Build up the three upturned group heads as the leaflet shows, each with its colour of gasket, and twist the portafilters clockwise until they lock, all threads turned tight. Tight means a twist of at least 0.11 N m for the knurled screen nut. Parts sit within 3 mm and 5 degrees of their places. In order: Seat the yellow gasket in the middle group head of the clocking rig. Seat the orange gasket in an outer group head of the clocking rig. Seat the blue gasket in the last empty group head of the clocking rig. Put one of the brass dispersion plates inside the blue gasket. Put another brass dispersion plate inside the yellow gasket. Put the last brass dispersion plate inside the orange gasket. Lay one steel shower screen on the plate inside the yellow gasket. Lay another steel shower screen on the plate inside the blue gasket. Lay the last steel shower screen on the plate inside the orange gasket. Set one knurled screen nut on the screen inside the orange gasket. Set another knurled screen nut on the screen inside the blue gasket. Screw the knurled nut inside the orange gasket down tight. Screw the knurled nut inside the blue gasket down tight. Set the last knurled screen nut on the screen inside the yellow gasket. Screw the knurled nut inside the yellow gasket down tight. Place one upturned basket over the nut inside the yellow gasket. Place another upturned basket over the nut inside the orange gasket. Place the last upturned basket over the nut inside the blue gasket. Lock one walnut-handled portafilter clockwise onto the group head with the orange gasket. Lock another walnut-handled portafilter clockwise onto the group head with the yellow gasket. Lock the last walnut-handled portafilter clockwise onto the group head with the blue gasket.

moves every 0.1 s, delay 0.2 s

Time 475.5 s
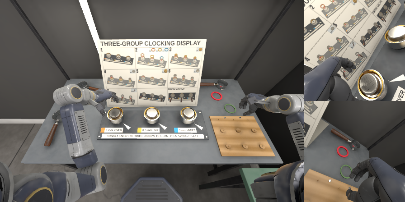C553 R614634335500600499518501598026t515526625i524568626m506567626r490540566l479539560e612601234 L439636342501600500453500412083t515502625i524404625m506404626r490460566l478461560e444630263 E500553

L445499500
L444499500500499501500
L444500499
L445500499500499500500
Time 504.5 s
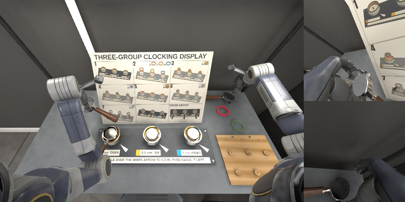C553 R621638376500600500552500585083t515498625i524596626m506596626r490540566l479539560e609592275 L428621335499600498556499417060t516491625i524416625m506416625r490457556l478458551e450629265 E500553

L549500483499504499500
L547499483499504500500
L542499485499503500500
L536499487499502499500e515499495
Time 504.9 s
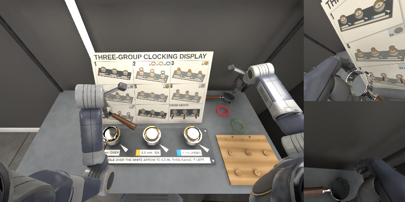C553 R621639376500600500552500585083t515498625i524596626m506596626r490540566l479539560e609592275 L450621327498600497551498414060t516491625i524416625m506416625r490457556l478458551e453630260 E500553

R499499499 L535500488499502499500e525498490
L539500486499503499500e530497487
L543500484499503499500e529497486
L546502484499504499500t502455487m499523494e525496486
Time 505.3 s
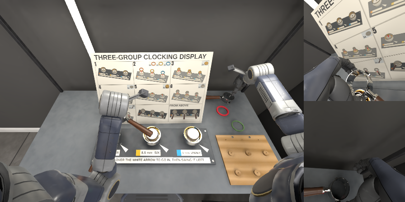C553 R621639376500600500552500585083t515498625i524596626m506596626r490540566l479539560e609592275 L467621322498600496548498412060t516491625i524416625m506416625r490457556l478458551e462630256 E500553

L547506484499504500500e520497486
L544511484499503500500e512498489
L538514486499503499500e505500492
L528517489499503499500
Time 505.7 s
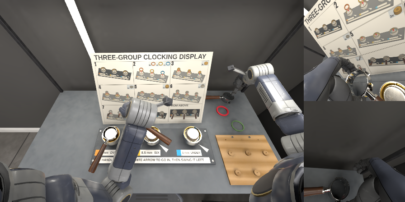C553 R621639376500600500552500585083t515498625i524596626m506596626r490540566l479539560e609592275 L487624315498600495543497410060t516491625i524416625m506416625r490457556l478458551e469629250 E500553

L518520492499502499500
L509517495499502499500
L504512497
L501506499
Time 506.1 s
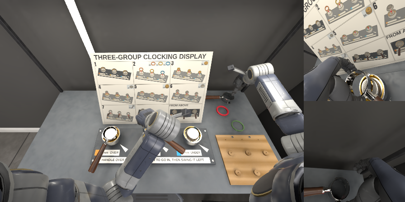C553 R621639376500600500552500585083t515498625i524596626m506596626r490540566l479539560e609592275 L498632311498600494540496409060t516491625i524416625m506416625r490457556l478458551e467630247 E500553

hold
L499498499
hold
hold
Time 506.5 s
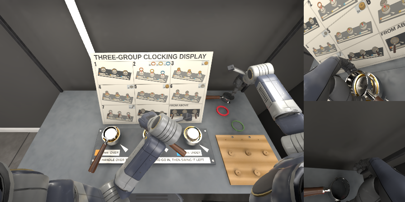C553 R621639376500600500552500585083t515498625i524596626m506596626r490540566l479539560e609592275 L499635311498600494539495408060t516491625i524416625m506416625r490457556l478458551e466630246 E500553

L498503499501501499500
L498508499502501498500
L498508499
L499504499
L499503499t501455487
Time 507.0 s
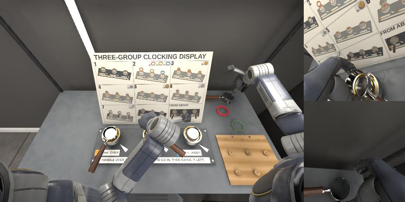C553 R621639376500600500552500585083t515498625i524596626m506596626r490540566l479539560e609592275 L499637311499600496539496408060t516491625i524416625m506416625r490457556l478458551e462631245 E500553

L499502499
L499501499
L499500498
L498499497
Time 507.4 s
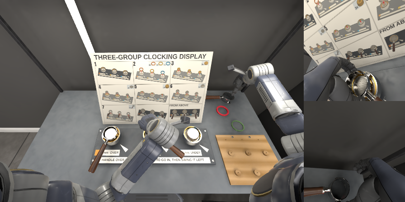C553 R621639376500600500552500585083t515498625i524596626m506596626r490540566l479539560e609592275 L499639311499600496539496408060t513491624i524416625m506416625r490457556l478458551e461631245 E500553

L497498497
L498499498
L499500499t505455487
L499502499
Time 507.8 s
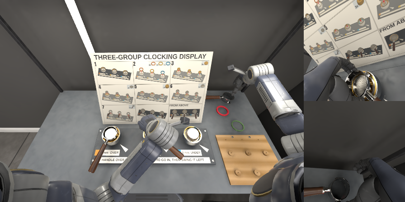C553 R621639376500600500552500585083t515498625i524596626m506596626r490540566l479539560e609592275 L499640310499600496539496408060t513491624i524416625m506416625r490457556l478458551e461631244 E500553

L499504499
L500504500
L500502501
L500502500501500499500
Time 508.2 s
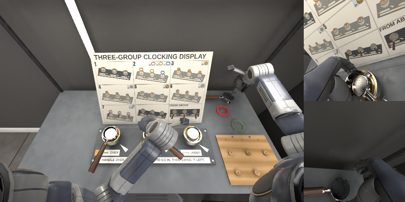C553 R621639376500600500552500585083t515498625i524596626m506596626r490540566l479539560e609592275 L499641310499600496539496408060t514491624i524416625m506416625r490457556l478458551e460632244 E500553

L499503498502500498500
L498503497503500497500
L497502497503500497500
L497502497503500497500
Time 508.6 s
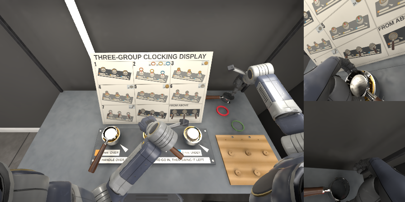C553 R621639376500600500552500585083t515498625i524596626m506596626r490540566l479539560e609592275 L499643311501600498539498408060t514491624i524416625m506416625r490457556l478458551e456632243 E500553

L498502497503500497500
L499501498
hold
hold
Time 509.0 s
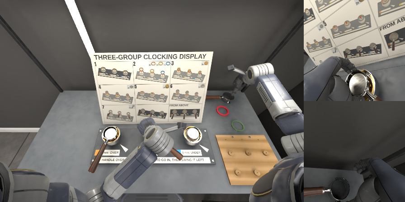C553 R621639376500600500552500585083t515498625i524596626m506596626r490540566l479539560e609592275 L499644310505600503538501408060t514491624i524416625m506416625r490457556l478458551e452633242 E500553

L499500499500504500500
L499500499500509500500
L498500499500513500500
L498500499500516500500
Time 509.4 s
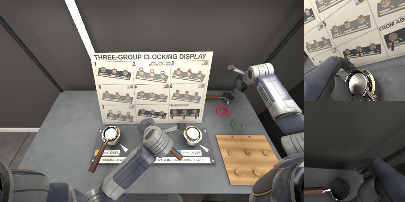C553 R621639376500600500552500585083t515498625i524596626m506596626r490540566l479539560e609592275 L499644310505600502534500406060t514491624i524416625m506416625r490457556l478458551e451633242 E500553

L498500499501518499500
L498500500501518499500
L498500500500518500500
L498500500500518500500
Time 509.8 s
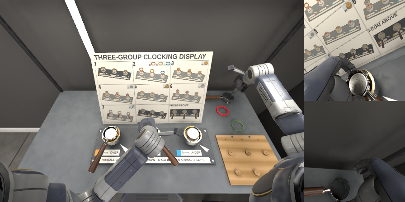C553 R621639376500600500552500585083t515498625i524596626m506596626r490540566l479539560e609592275 L499645310505600501510500401060t515491624i524416625m506416625r490457556l478458551e445633240 E500553

L498500499501518499500
L499499499501518499500
L499500500500518500500
L499500500500518500500
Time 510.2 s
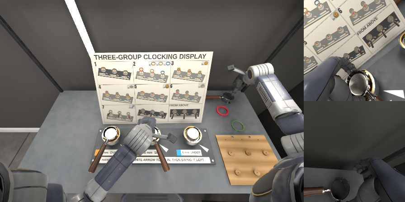C553 R621639377500600500552500585083t515498625i524596626m506596626r490540566l479539560e609592275 L498645310506600499482500402060t515491624i524416625m506416625r490457556l478458551e440633238 E500553

L498499499501518499500
L498499500501518499500
L499500499500519500500
L500499499500518499500
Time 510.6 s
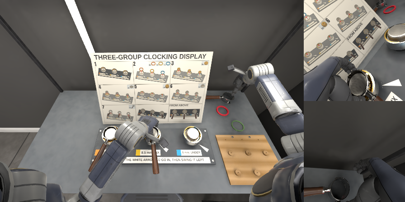C553 R621639376500600500552500585083t515498625i524596626m506596626r490540566l479539560e609592275 L498645311505600498456500410060t517491624i523415625m505416625r490457556l478458551e440632237 E500553

L500499498500514499500
L500499498500510500500t495455488i500525497m502521495
L501499497500506500500t492455487
hold
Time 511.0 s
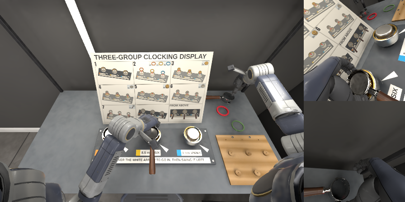C553 R621639376500600500552500585083t515498625i524596626m506596626r490540566l479539560e609592275 L498645311504600497438500421059t523490624i522415625m504418625r490457556l478458551e443633237 E500553

Lt490455487
hold
R499500499 L501500497t496466493i500519498m501516497
R500505499 Lt497488499i500507500m501506499
R500512500501499500500 Lt501501500i500499500m500499500
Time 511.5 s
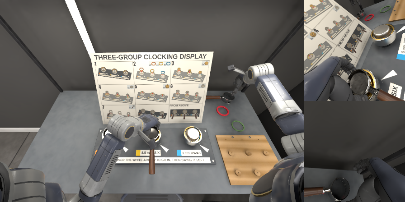C553 R621639376500600500552500585083t515498625i524596626m506596626r490540566l479539560e609592275 L498645311504600497437500422059t522490624i522414625m505418625r490457556l478458551e443633237 E500553

R500519500501498500500 Lt500502500i500498500m500498500
R500524500500498500500 L501499497500502500500t500503500i500497500m500497500
R500524500500498500500 L500498498t500503500i500496500m500497500
R499521500 L499496498t497512499i501488500m501488500r500502503l501502502
